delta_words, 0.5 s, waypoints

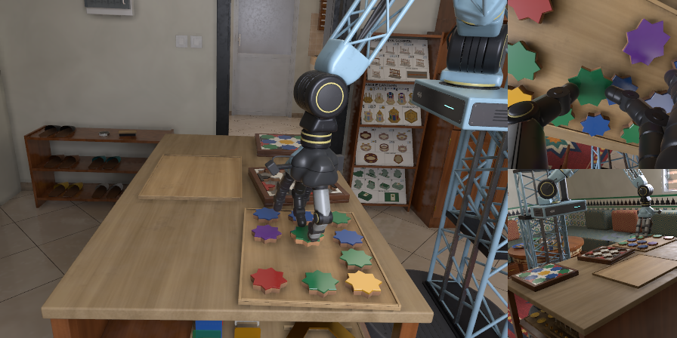R 130 392 737, 0 100 0, -29 0 96, 35, tips 0 -30 175, 30 101 172, 0 28 178, -30 101 173. Base. Camera 466, 1 34 94, 100 -4 0

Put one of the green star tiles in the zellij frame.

R left 20 up 9 away 119 ccw 5 close 15t500517494i500498502m500473489r500498500 B500500500
